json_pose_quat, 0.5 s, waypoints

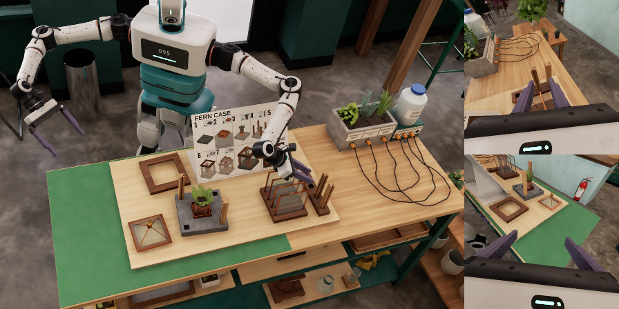R 564 -223 201, 20 76 -62, 97 -26 0, 128. L 373 694 209, -32 73 -61, 92 40 0, 39. Base. Camera 1596 608 1600, -65 -12 -75, -30 95 11
{"right": {"position": [0.564, -0.223, 0.201], "rotation": [0.267, -0.714, -0.548, -0.345], "gripper": 0.128}, "left": {"position": [0.373, 0.694, 0.209], "rotation": [0.371, -0.490, -0.750, -0.243], "gripper": 0.039}, "base": [0.000, 0.000, 0.000]}

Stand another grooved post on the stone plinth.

{"right": {"position": [0.564, -0.223, 0.200]}, "left": {"position": [0.325, 0.748, 0.207], "rotation": [0.395, -0.412, -0.795, -0.204]}}
